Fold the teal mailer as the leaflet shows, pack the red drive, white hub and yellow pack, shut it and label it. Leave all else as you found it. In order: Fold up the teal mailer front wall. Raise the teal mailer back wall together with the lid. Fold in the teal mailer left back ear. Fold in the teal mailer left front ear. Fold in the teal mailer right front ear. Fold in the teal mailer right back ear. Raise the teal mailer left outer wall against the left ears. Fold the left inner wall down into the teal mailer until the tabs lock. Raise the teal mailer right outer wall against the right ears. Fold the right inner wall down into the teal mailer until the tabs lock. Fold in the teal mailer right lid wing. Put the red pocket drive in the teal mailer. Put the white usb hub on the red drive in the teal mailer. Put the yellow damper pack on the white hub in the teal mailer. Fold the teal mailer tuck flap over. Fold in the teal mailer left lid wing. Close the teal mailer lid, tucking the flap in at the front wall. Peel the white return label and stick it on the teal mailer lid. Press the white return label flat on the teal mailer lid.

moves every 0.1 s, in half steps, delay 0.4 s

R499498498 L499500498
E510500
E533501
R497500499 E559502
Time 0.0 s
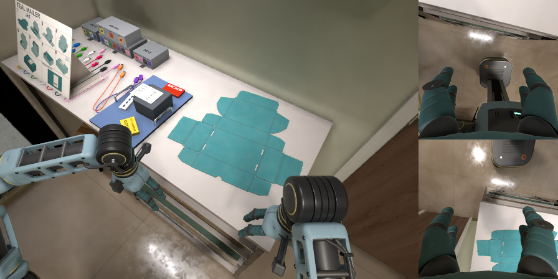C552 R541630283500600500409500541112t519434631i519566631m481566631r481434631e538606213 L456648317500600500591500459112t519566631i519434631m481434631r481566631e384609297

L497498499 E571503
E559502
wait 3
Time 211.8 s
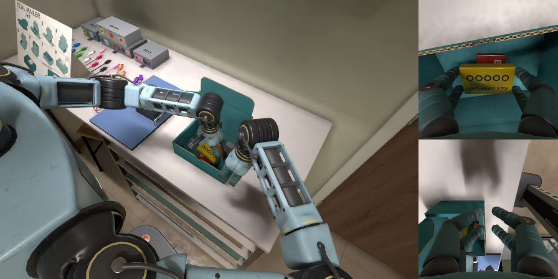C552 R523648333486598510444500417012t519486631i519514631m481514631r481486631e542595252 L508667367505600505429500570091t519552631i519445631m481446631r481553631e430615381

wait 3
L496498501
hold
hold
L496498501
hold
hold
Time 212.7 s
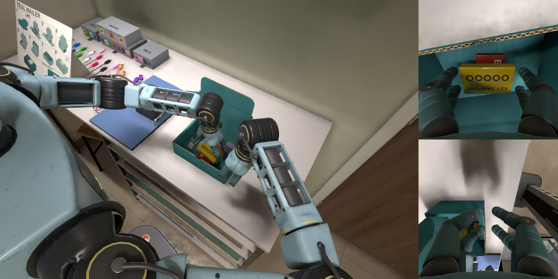C552 R523648333486598510444500417012t519486631i519514631m481514631r481486631e542595252 L507667367505600505429500570100t519558631i519442631m481441631r481559631e430615381

hold
R480500517497500492500 L497466500
R461500534495500484500 L492434503
R447502546495502479500 L467408517
R447506546495502479500 L438406534502504499500t500494500i500506500m500506500r500495500
R454510542494502482500 L414408549504516492500t500488500i500512500m500512500r500489500
R461512534497500485500 L402416555507534485500t500488500i500512500r500489500
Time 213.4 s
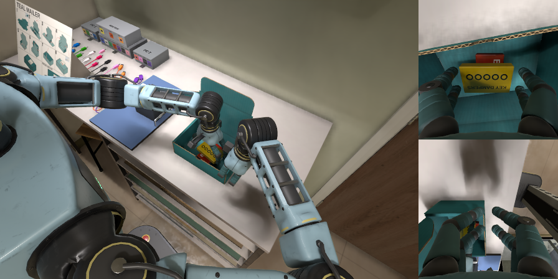C552 R522648334487599509444500417012t519486631i519514631m481514631r481486631e542595252 L507665367505600505429500570100t519558631i519442631m481441631r481559631e430615381

R470516527496500488500 L397424559514558475500t500488500i500512500m500511500r500489500
R477522517498500491500 L397428559517578465500t500488500i500512500m500511500r500489500
R487540509 L403432554520592456500t500488500i500512500m500511500r500489500
R492558503t500505500i500494500m500494500r500506500 L414434549522596449500t500488500i500512500m500511500r500489500
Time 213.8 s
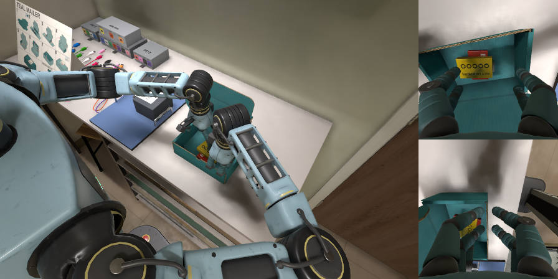C552 R514649341498600506443504418012t519486631i519514631m481514631r481486631e541596265 L499650373508599506432501574086t519551631i519448631m481448631r481553631e424612388

R496570501 L438434541517590443500t500488500i500512500m500511500r500489500
R499568498t500505500 L463434537511584434500t500488500i500512500m500512500r500488500
R500556497t500505500i500494500m500494500r500506500 L492430546500584423500t500489500i500512500m500512500r500488500
R500540497t500505500i500495500m500495500r500503500 L514428562492586412500t500495500i500505500m500512500r500488500
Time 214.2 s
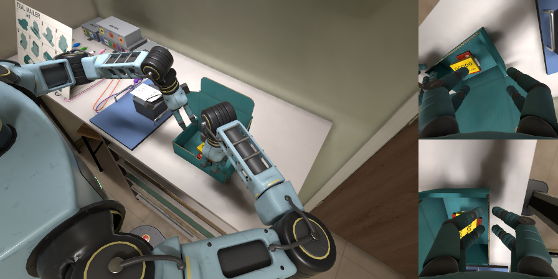C552 R511654344503600504443505418012t519486631i519514631m481514631r481486631e539598271 L483638382531595506469504595059t519537631i519461631m481460631r481541631e400608399

R500524497t500504498i500492497m500492497r500508497 L531428582487582405500t500496500i500505500m500506500r500494500
Rt500514492i500478487m500478487r500523487 L540436592481570407500t500499500i500501500
Rt500523485i500467475m500467475r500535474 L544454580481552427500t500494499i500508498m500506498r500494498
Rt500525483i500464471m500464471r500538469 L543472555480534453500t500499500i500503500m500502500r500497500
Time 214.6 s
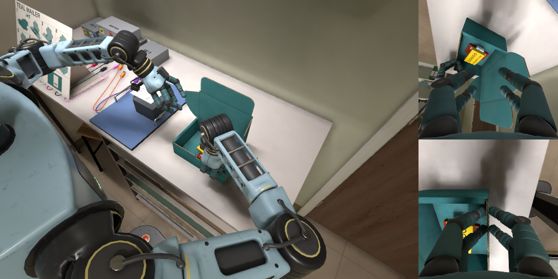C552 R511664344503600504443505418000t519492631i519508632m481508632r481492632e538602271 L478627388562577486519502598032t519523631i519474631m481472631r481528632e372601400

Rt500524484r500537471 L545486521480516480500m500502500
L547494500482504499500t500502500
L537498490488500507500
Lt500501500
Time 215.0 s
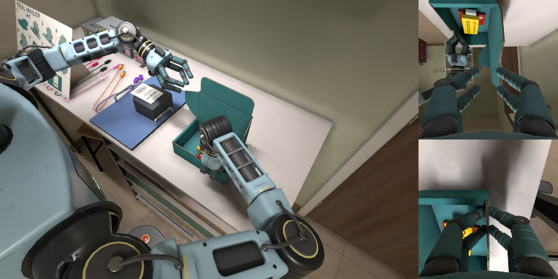C552 R511665345503600505443506418000t519493630i519506630m481506630r481493631e538603271 L484617401578541453554494584024t519519631i519479631m481479631r481522631e370606397

hold
hold
hold
hold
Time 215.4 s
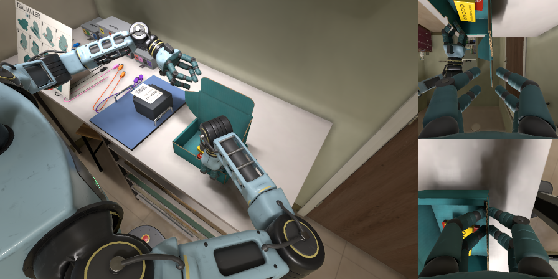C552 R511665345503600505443506418000t519493629i519505630m481505630r481493631e538603271 L491616401577534446558499582025t519520631i519479631m481479631r481521631e381610398

L502500499
L504500499
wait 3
L508502494500498500500t500496500i500504500m500504500r500496500
R500514497 L517502490t500495498i500509497m500509497r500490497
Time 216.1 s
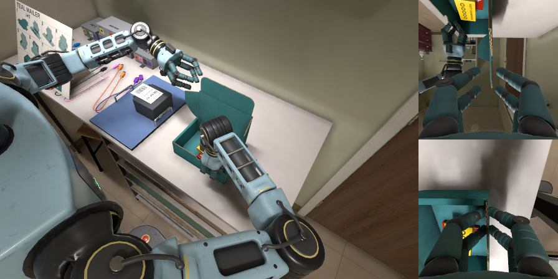C552 R511665345503600505443506418000t519493629i519505630m481505630r481493631e538603271 L491616401577534446558500582025t519521631i519479631m481479631r481521632e382610398

L529502481t500496500i500505500m500505500r500494500
L537500475500498500500t500496500i500504500m500505500r500495500
L538500474i500502501r500497501
L537500475t500496501i500503501m500504501r500496501
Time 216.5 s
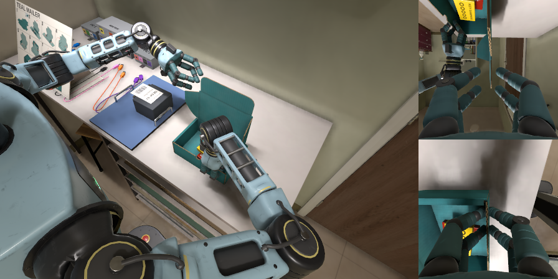C552 R511665345503600505443506418000t519493629i519505630m481505630r481493631e538603271 L492616401577534446557500582022t519519631i519481631m481481631r481519632e382610398

L526500481t500496500i500504500m500504500r500495500
Lt500496500i500505500m500505500r500494500
Lt500495500i500505500m500505500r500494500
L502500499502500499500t500495500i500505500m500505500r500494500
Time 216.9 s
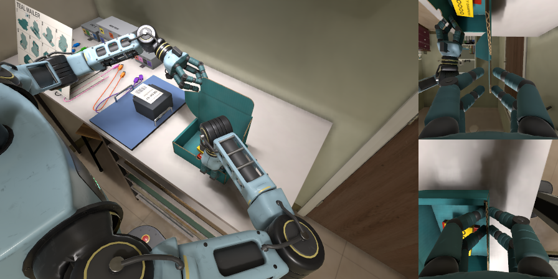C552 R511665345503600505443506418000t519493629i519505630m481505630r481493631e538603271 L498616397577534447557500582012t519514631i519486631m481486631r481513631e385611398

L498502494517500490500t500495500i500505500m500501500r500499500
L492504486535500477500t500497499i500503499m500504498r500495498
L487508475564500458500t500489494i500519490m500520490r500479489
L482512469583500444500t500480487i500532477m500532478r500465475
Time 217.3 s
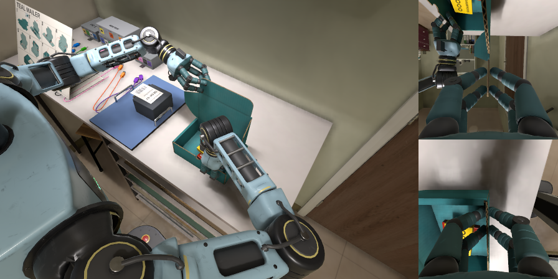C552 R511665345503600505443506418000t519493629i519505630m481505630r481493631e538603271 L500616396578534447556500583002t519509631i519491631m481491631r481508632e387612398

L481520467596500434500t500476484i500539469m500537472r500459467
L480526470601500431500t500478485m500534473r500459466e432546451
L484532475605500430500t500479486
L486538478607500429500r500460468
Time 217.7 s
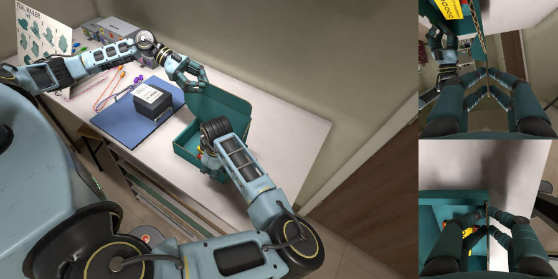C552 R511665345503600505443506418000t519493629i519505630m481505630r481493631e538603271 L499617394583533454554475580000t519506630i519492631m481494630r481508632e383612397

L491544484607500429500
L494548489605500430500m500533474
L500548497605498430500
L502548503600498434500
